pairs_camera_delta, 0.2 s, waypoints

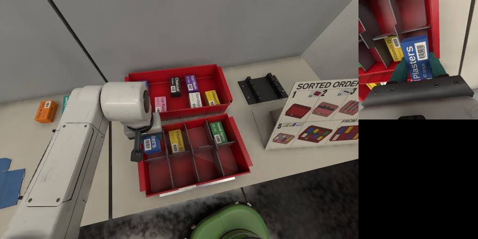R -98 59 479, 0 42 91, -98 18 -8, 50. Base. Head -24 65. Camera 1412, 0 -43 -90

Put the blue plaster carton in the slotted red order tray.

position x=-1 y=+5 z=+7 rotation rx=-0.1 ry=-0.1 rz=+0.1 grip=-8 | base forward=+0 left=+0 turn_left=+0.0
